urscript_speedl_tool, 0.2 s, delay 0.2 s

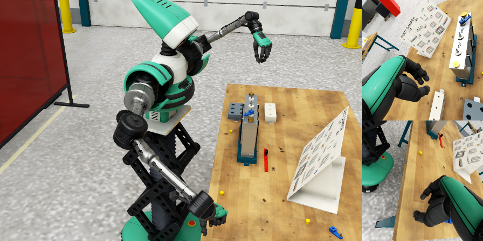R 93 940 941, -2 100 1, 50 0 87, 18, tips 15 24 125, 15 70 125, 7 44 74, -10 40 66, -22 39 60. L 397 655 1818, -1 100 0, -51 0 86, 8, tips 15 -36 124, 24 -58 125, 6 -58 126, -10 -40 66, -22 -39 59. Base. Camera 1012, 0 49 87, 100 0 0

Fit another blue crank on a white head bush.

speedl(in_tool([0.000, 0.000, 0.000, 0.00, 0.00, 0.00]), a=5) # right
rq_move(208) # right
set_thumb([0.000, 0.000, 0.000]) # right
set_index([0.000, 0.000, 0.000]) # right
set_middle([0.000, 0.000, 0.000]) # right
set_ring([0.000, 0.000, 0.000]) # right
set_little([0.000, 0.000, 0.000]) # right
speedl(in_tool([0.001, -0.001, -0.001, 0.00, 0.00, 0.00]), a=5) # left
rq_move(234) # left
set_thumb([0.000, 0.000, 0.000]) # left
set_index([0.000, 0.000, 0.000]) # left
set_middle([0.000, 0.000, 0.000]) # left
set_ring([0.000, 0.000, 0.000]) # left
set_little([0.000, 0.000, 0.000]) # left
set_base([0.086, -0.151, 0.45])
